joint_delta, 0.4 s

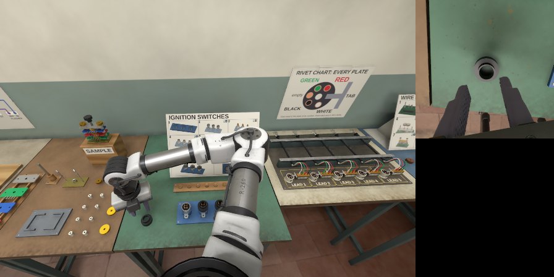R joints 27 91 -99 127 -95 82 -101, 551 222 89, 0 0 -100, 35 -94 0, 37. Torso joints 683. Base. Camera 254 -4 682, 75 -4 -66, -5 -100 0

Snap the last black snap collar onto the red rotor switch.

R497470430486436457407500 B500500500
